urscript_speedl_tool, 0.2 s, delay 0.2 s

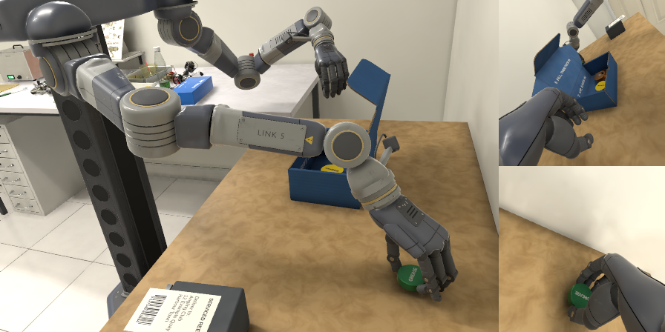R 210 461 460, 0 100 0, 76 0 -65, 39, tips 15 18 124, 21 70 125, 4 73 125, -13 65 121, -28 90 109. L 181 351 1068, 1 97 -26, -6 26 96, 23, tips 15 -28 124, 21 -66 126, 4 -66 126, -12 -66 121, -28 -68 109. Base. Camera 1246, -6 46 88, 99 12 0

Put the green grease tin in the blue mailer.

speedl(in_tool([-0.114, -0.204, -0.090, 0.00, 0.00, 0.00]), a=5) # right
rq_move(193) # right
set_thumb([0.001, 0.022, -0.006]) # right
set_index([0.000, -0.010, 0.000]) # right
set_middle([-0.001, -0.008, -0.001]) # right
set_ring([0.000, 0.000, 0.000]) # right
set_little([0.000, 0.000, 0.000]) # right
speedl(in_tool([0.001, 0.000, -0.001, 0.00, 0.00, 0.00]), a=5) # left
rq_move(194) # left
set_thumb([0.000, 0.000, 0.000]) # left
set_index([0.000, 0.000, 0.000]) # left
set_middle([0.000, 0.000, 0.000]) # left
set_ring([0.000, 0.000, 0.000]) # left
set_little([0.000, 0.000, 0.000]) # left
set_base([0.000, 0.000, 0.00])
